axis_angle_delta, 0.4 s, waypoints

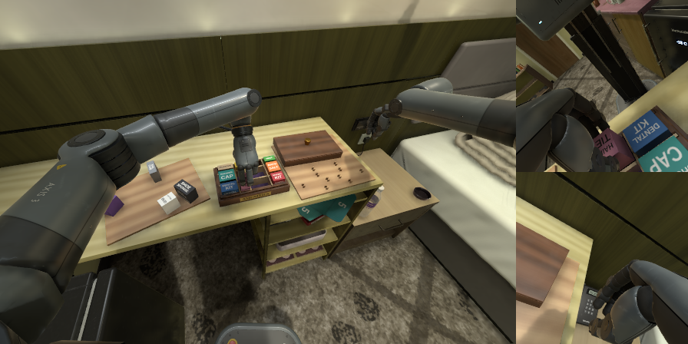R 729 -419 141, -1 1 -100, 100 0 -1, 13, tips 17 32 124, 25 62 125, 6 62 124, -13 40 66. L 548 55 93, 1 0 -100, 96 28 1, 34, tips 17 -19 124, 26 -69 124, 6 -69 125, -13 -42 57. Base. Camera 130 1 560, 69 1 -73, 2 -100 0

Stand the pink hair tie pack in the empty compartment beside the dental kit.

right position: 0.0 0.0 0.0; gripper: 1.3; thumb: 0.0 0.1 -0.1; index: 0.0 0.0 0.0; middle: 0.0 0.0 0.0; ring: 0.0 0.0 0.0
left position: 0.0 0.1 -2.7; rotation: -0.08 0.90 0.44 0.9; gripper: 1.9; thumb: 0.1 -0.9 -0.1; index: 0.0 0.3 -0.1; middle: 0.0 0.4 -0.1; ring: 0.0 0.1 0.0
base: 0.0 0.0 0.0
